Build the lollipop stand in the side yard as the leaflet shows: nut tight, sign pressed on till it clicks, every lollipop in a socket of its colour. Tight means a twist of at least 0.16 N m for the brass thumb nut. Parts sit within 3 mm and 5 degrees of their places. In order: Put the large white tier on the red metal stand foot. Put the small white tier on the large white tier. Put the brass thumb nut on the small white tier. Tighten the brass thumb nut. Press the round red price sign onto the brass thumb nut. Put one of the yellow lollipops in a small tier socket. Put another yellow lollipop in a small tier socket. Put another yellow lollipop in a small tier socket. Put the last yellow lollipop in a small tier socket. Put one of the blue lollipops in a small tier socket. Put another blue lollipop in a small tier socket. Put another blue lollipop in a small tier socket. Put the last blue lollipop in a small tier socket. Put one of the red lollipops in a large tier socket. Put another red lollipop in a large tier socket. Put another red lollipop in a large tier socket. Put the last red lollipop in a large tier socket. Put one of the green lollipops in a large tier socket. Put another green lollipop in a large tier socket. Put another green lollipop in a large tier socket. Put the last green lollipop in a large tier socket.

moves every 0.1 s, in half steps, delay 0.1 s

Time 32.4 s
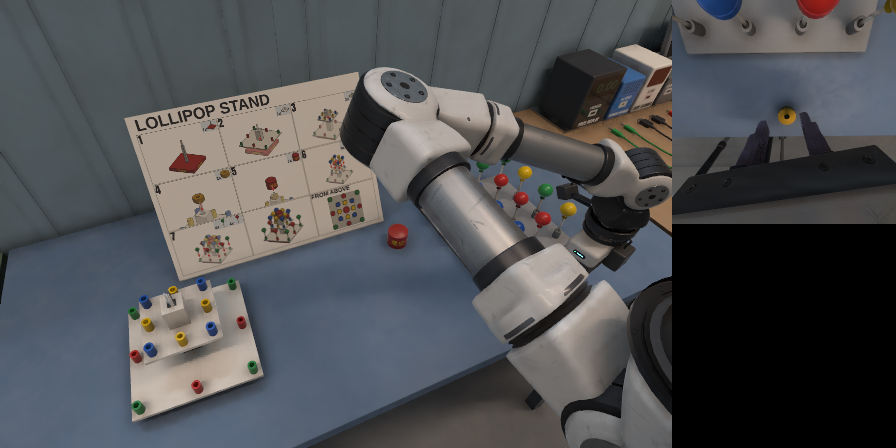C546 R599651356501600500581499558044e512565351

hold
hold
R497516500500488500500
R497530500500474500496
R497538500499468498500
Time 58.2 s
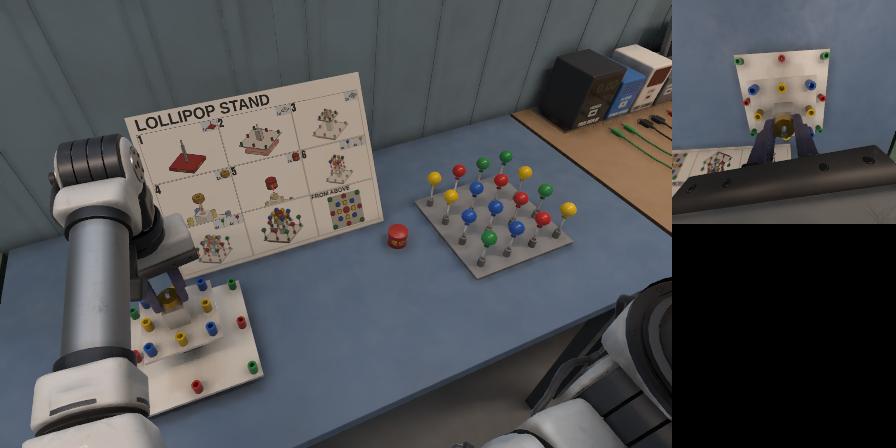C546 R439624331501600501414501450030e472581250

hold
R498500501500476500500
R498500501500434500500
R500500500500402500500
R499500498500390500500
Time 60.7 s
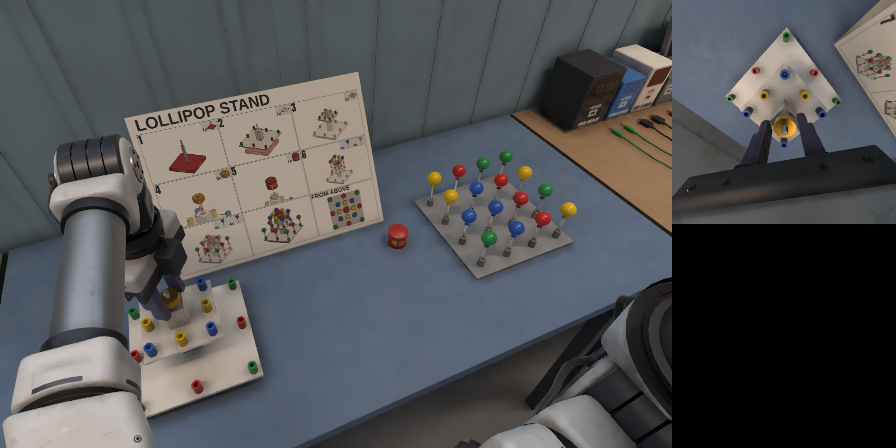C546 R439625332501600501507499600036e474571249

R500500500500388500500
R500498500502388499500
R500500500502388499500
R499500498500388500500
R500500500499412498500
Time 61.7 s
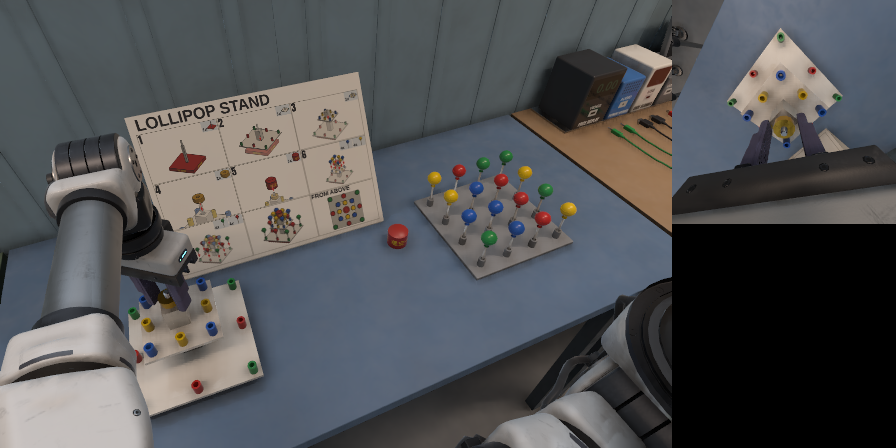C546 R439624332501600501403501525036e475564250

hold
hold
hold
hold
hold
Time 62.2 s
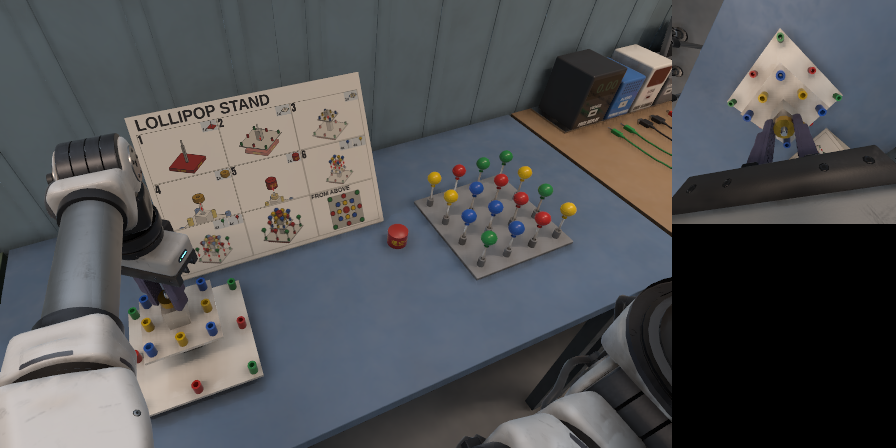C546 R439625332501600501403501526025e475564250

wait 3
R500502500501542502500e496516498
R500504500501586502500
R500504500500610500500
R500504500500612500500
R500504500500612500500
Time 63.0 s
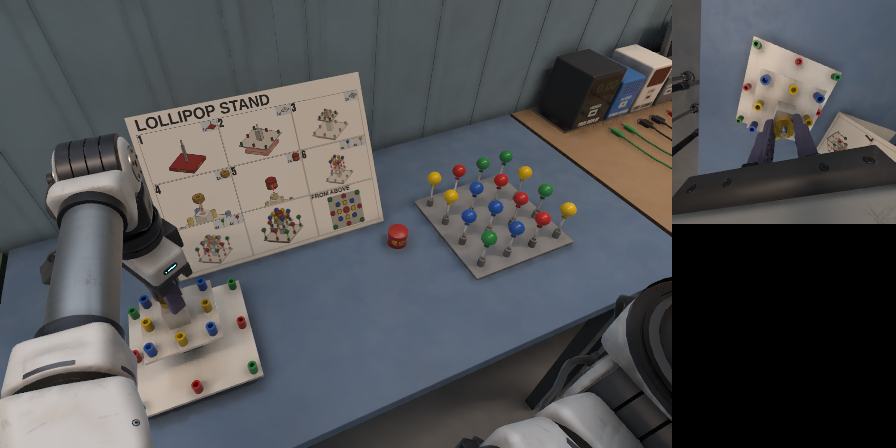C546 R439624332501600501419500559025e474567250

R502506499500612500500
R502506499500612500500
R503506500500612500500
R503506500500614500500
R503506500500614500500e496524501
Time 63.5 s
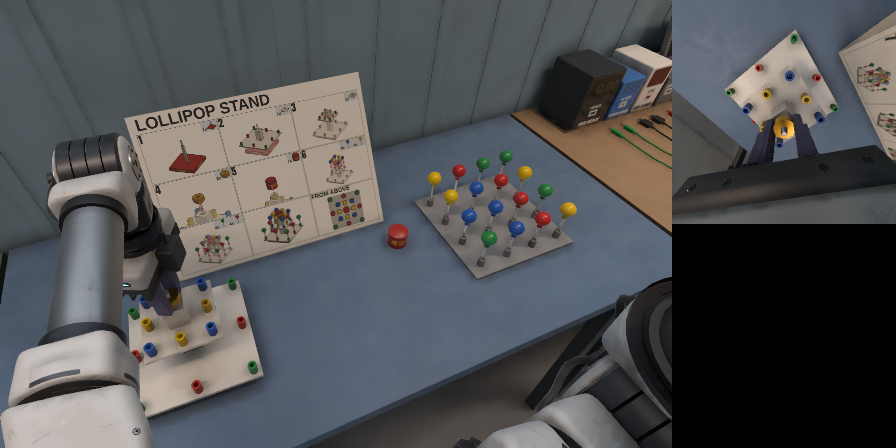C546 R439625332501600501514499599025e474571250

R503506500500612500500
R503506500500612500500
R503506500500612500500
R503506500500612500500
R504506499500612500500
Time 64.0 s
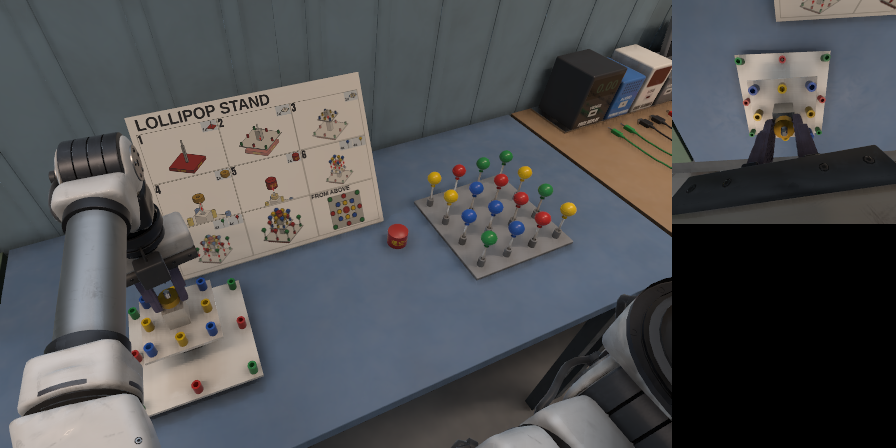C546 R439625332501600501590499544025e473574250

R504506499500614500500
R504506499500614500500
R504506499500612500500
R504506499500612500500
R503506498500612500500e499518498
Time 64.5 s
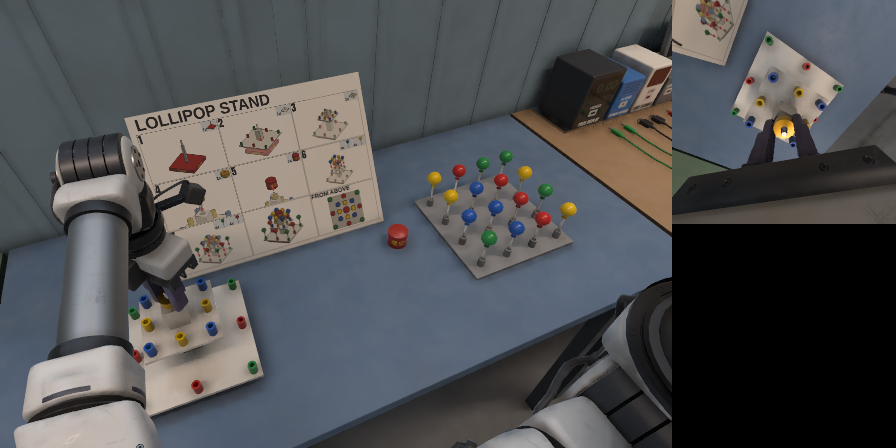C546 R439625332501600501591500458025e473577250

R503506498500612500500
R503506498500612500500
R503506498500614500500
R503506498500614500500
R503506498500612500500
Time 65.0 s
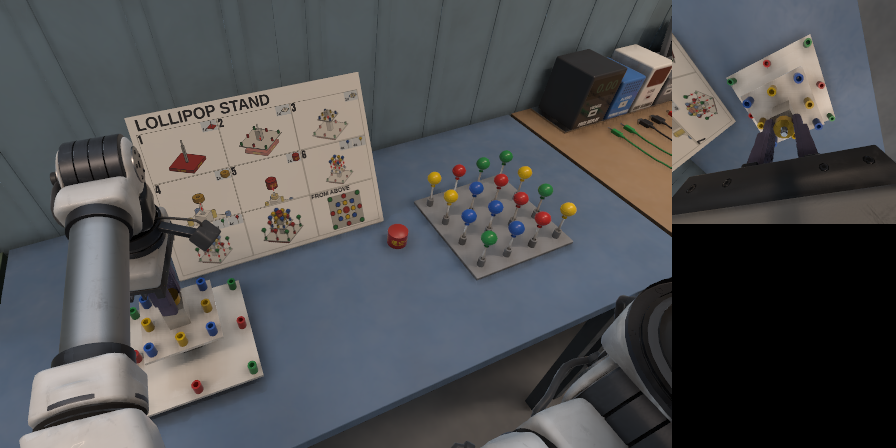C546 R439625332501600501506501400025e473579250

R503506498500612500500
R502506499500612500500
R502506499500606500500
R502506499500570500500
hold
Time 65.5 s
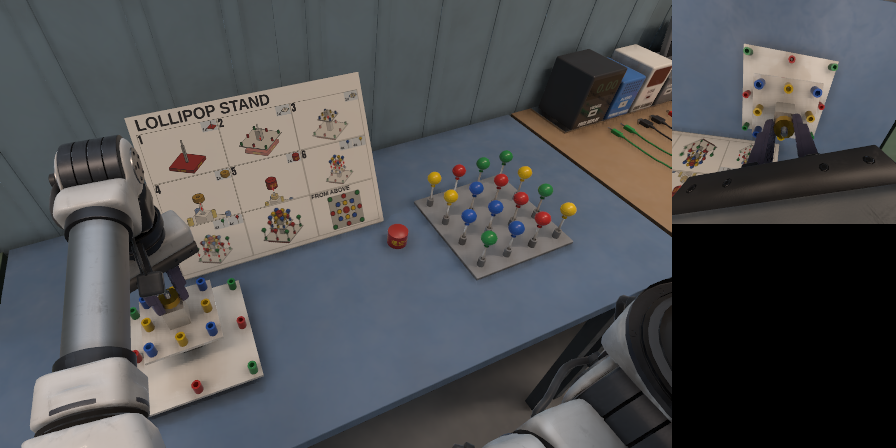C546 R439625331501600501421501438025e472581250

hold
hold
R503506500500500500515
R503506500500500500511
hold
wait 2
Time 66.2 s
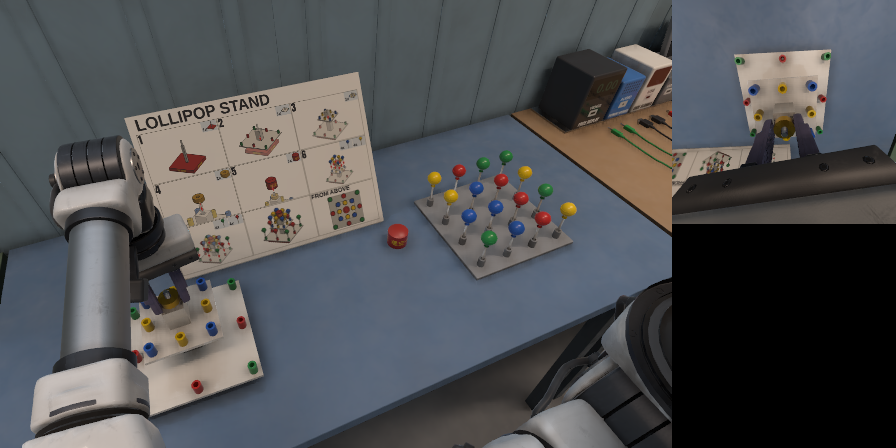C546 R439625331501600501414501449027e472581250

hold
R499502498500476500500
R499502498499436498500
R500502500499402498500e500502500
R500500500500390500500
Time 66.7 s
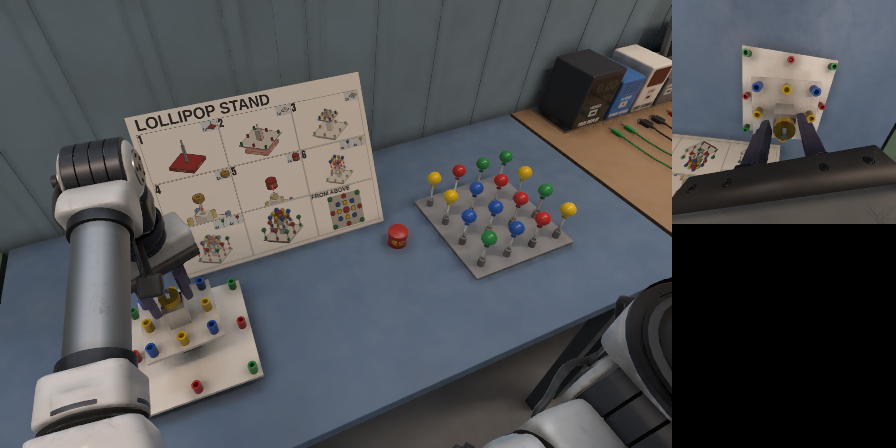C546 R439625331501600501432501427036e473581249

R500500500500388500500
R500500500500388500500
R500500500500388500500
R500500500500388500500
R500500500502388499500
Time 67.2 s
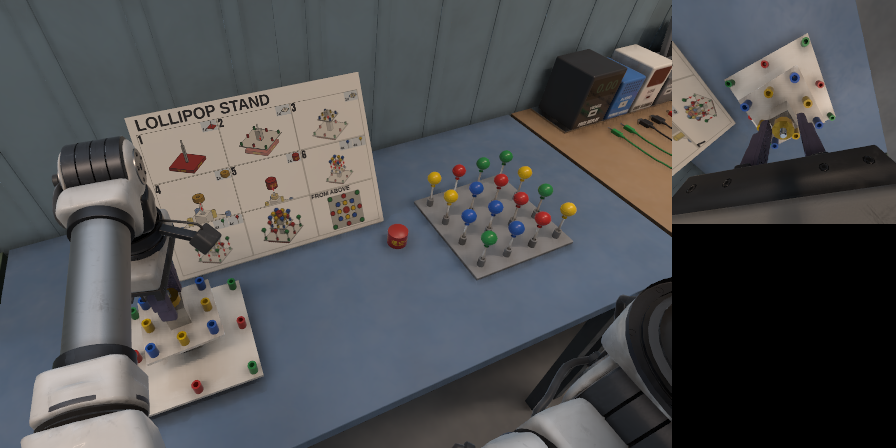C546 R439625331500600501523500403036e473579249

R498500501502388499500
R498500501500388500500
R500498500500388500500
R500498500500388500500
R500500500500388500500e500496500
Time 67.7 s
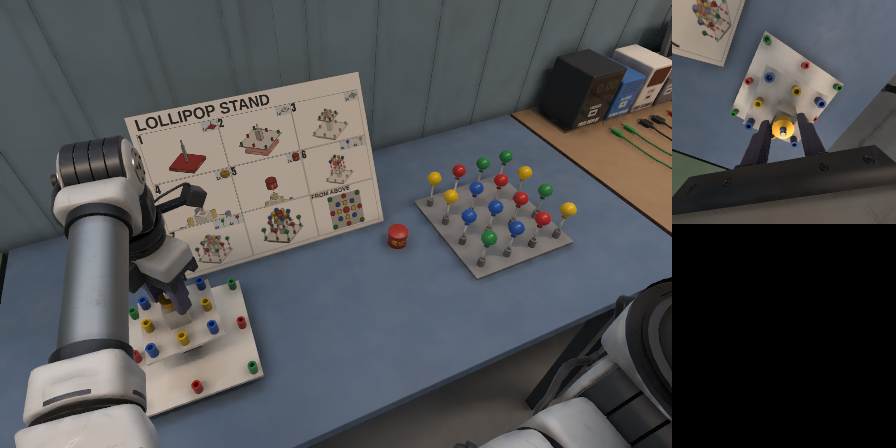C546 R439625332501600501590500456036e473577249

R500500500499388498500
R500500500500390500500
R500500500500390500500
R500498500500388500500
R498498501500388500500
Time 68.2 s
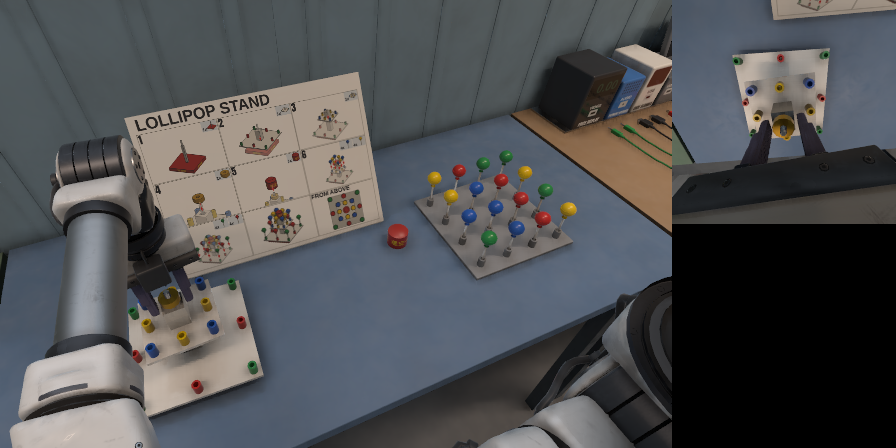C546 R439625332501600501581499558036e473575249

R498500501500388500500
R500500500500412500500
R500500500500454500500
R500500500500486500500
hold
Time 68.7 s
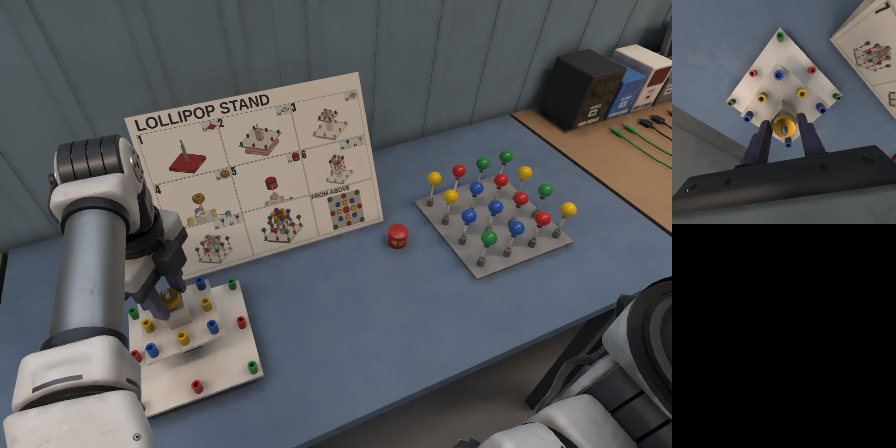C546 R439625332501600501524499597036e474572249

R500500500500500500480
hold
hold
hold
hold
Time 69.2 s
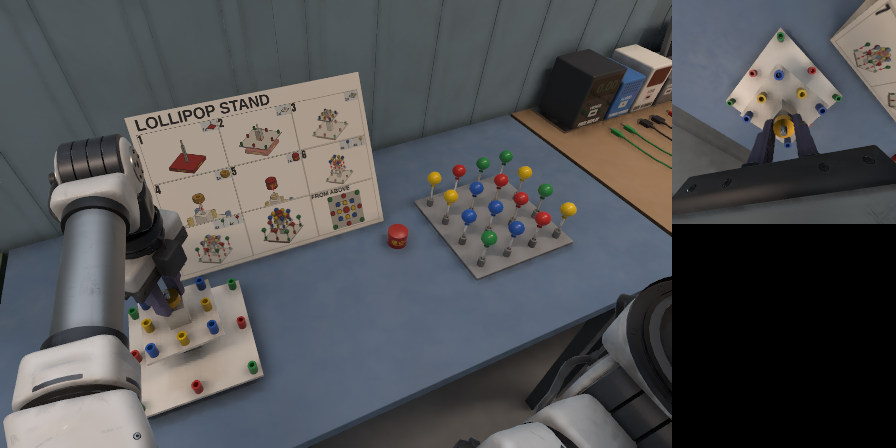C546 R439625332501600501524499597025e474572250

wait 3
R500502500500542500500
R500504497500584500500
R500504497500606500500
R500504497500606500500
R500504497500606500500e497522500
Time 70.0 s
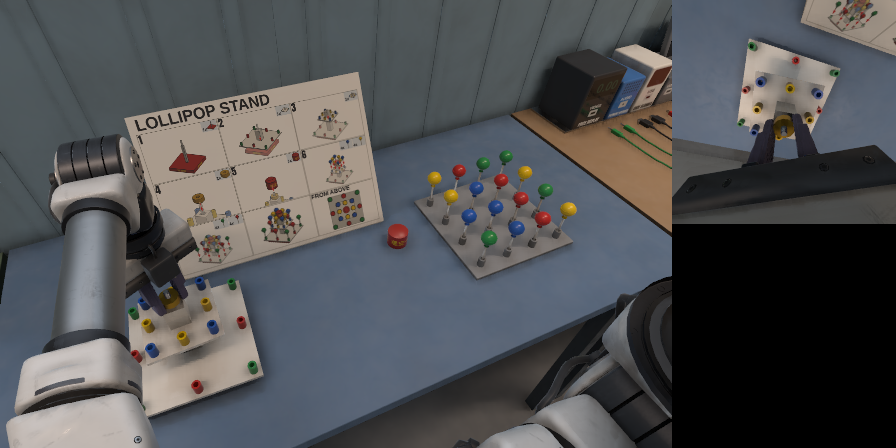C546 R439625332501600501572499570025e473573250

R502504499500606500500
R502504499500606500500
R502504499500608500500
R502504499500608500500
R502506499500608500500
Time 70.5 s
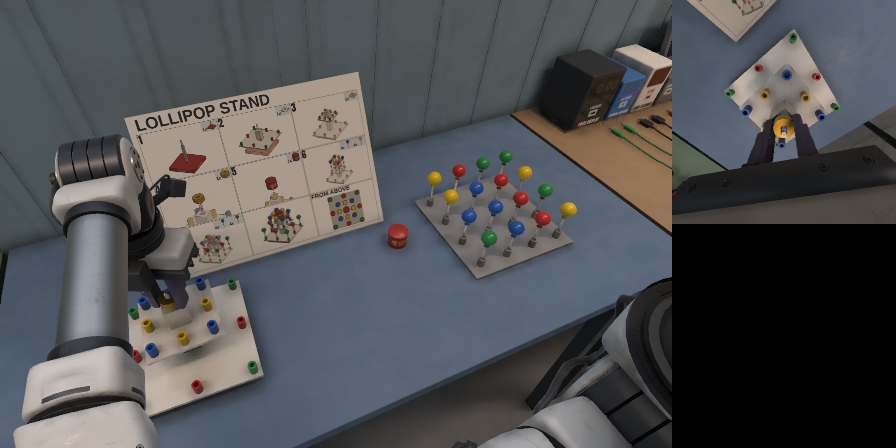C546 R439625332501600501599499484025e473576250

R502506499500606500500
R502506499500606500500
R502506499500606500500
R502506499500608500500
R502506499500608500500
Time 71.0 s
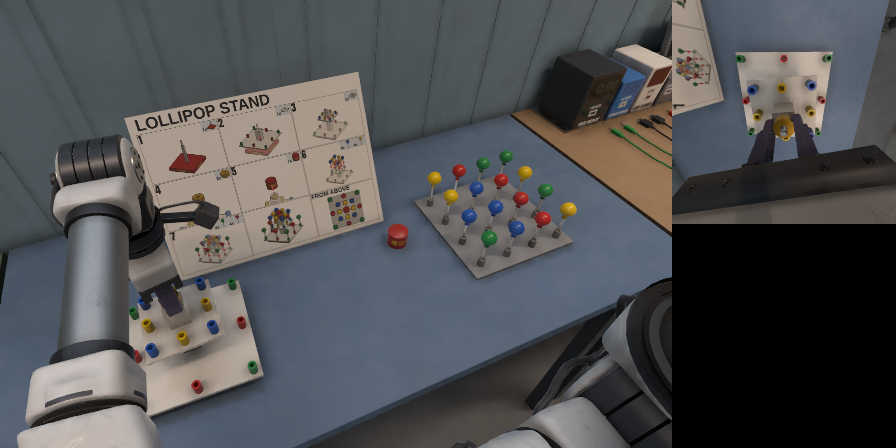C546 R439625332501600501547500412025e473578250

R502506499500602500500
R502506499500580500500
R502506499500552500500e501514494
R502506499500528500500
hold
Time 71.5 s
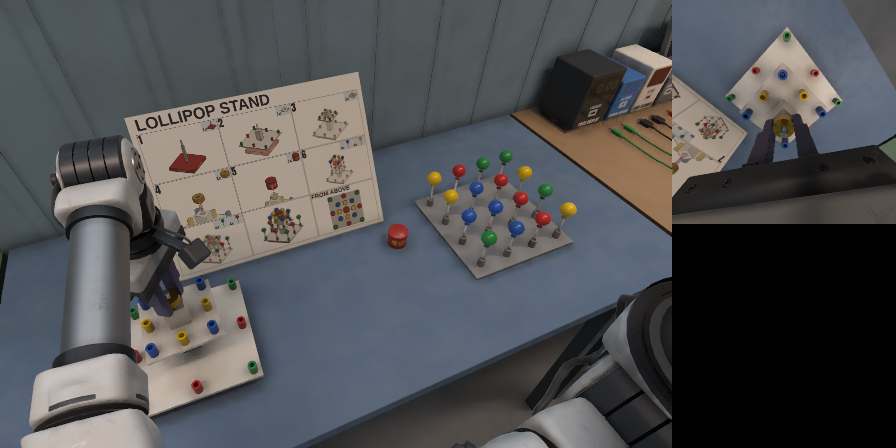C546 R439625332500600501484501401025e472580250

hold
hold
R502506499499504498515
hold
hold
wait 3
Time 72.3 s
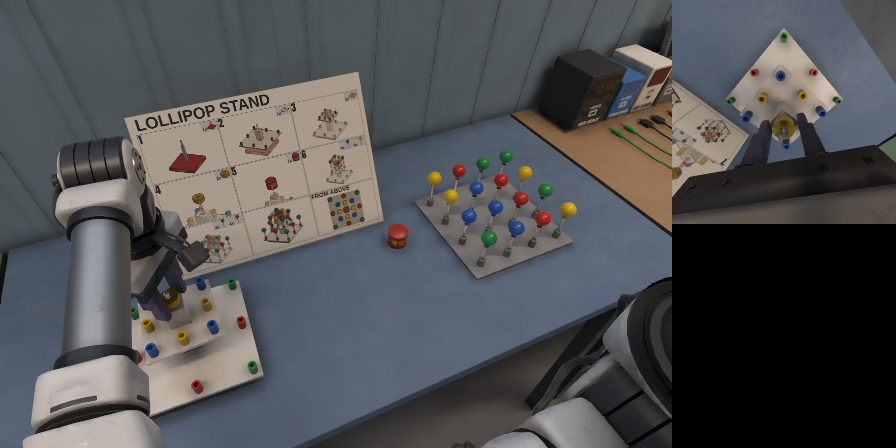C546 R439625332500600501480501402036e472580250

hold
hold
R500478500
R504454502
R525448516e505450504
R553464533e504448512
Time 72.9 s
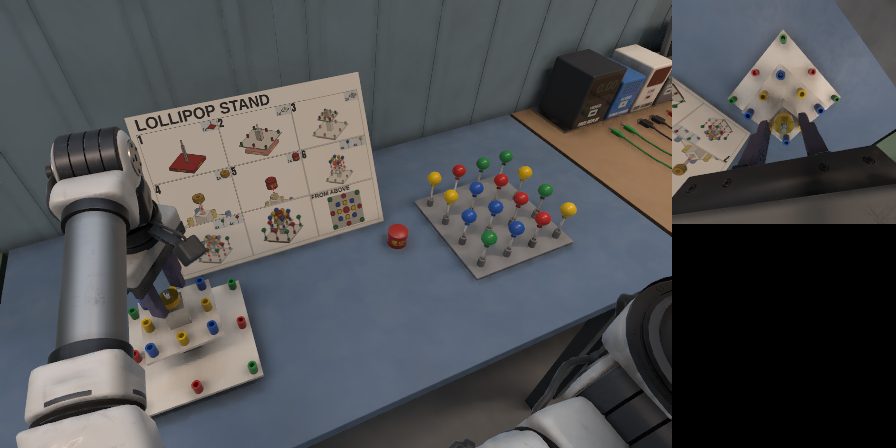C546 R439621332501600500479501402040e472578250

R583490553500500500500e499470521
R601510567502498499505e493492533
R610528572
R610536569500498500511
R610540569
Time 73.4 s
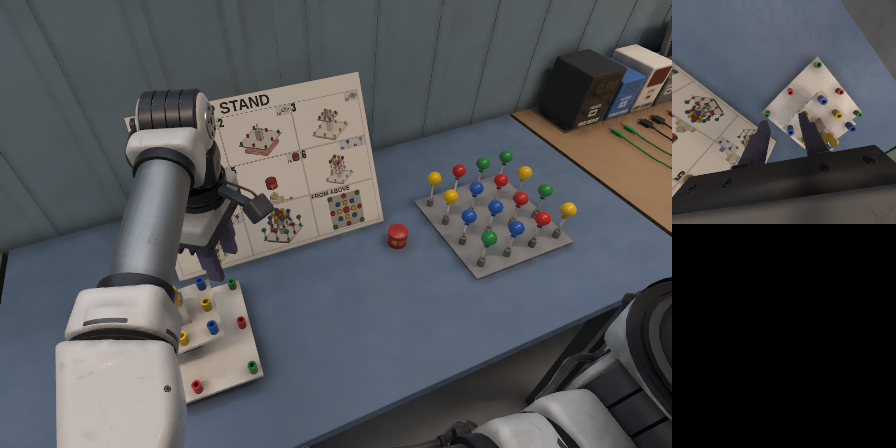C546 R460619345501600501480501402040e472571257

R610542569500500500504
R610542569502500499500
R610542569
R609542570
R609544570500498500500
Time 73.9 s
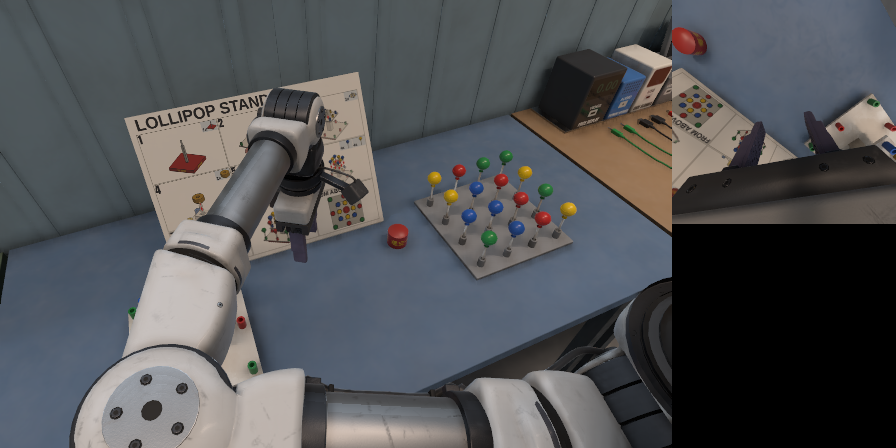C546 R487630363500600501480501402055e469574275

R610544569
R609544568502500499503
R606544567502500499500
R601544564
R582538551
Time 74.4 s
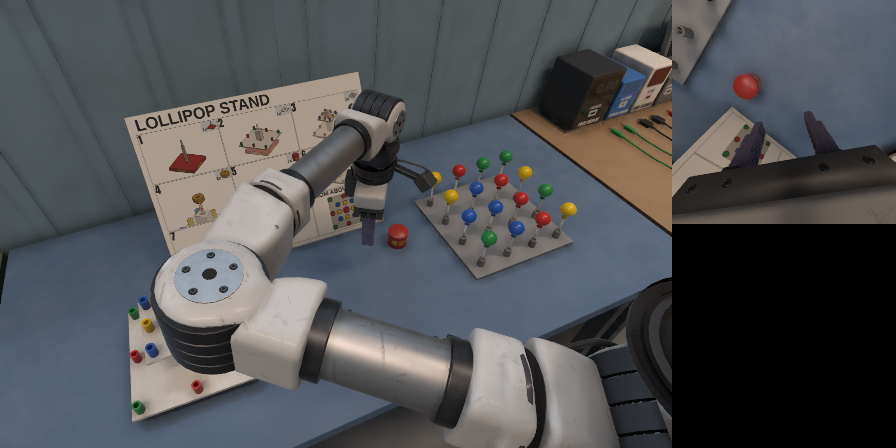C546 R515641381501600500481500402055e472577302

R557530535
R529516518
R510506507
hold
hold
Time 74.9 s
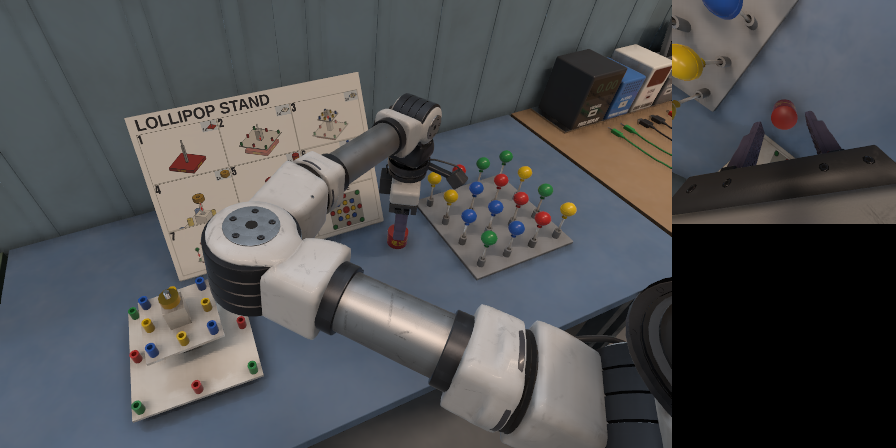C546 R527647389501600501481501402058e477581316

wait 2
R497522500500500500497
R497544500500500500495
R497556500
R500550500
R500530500
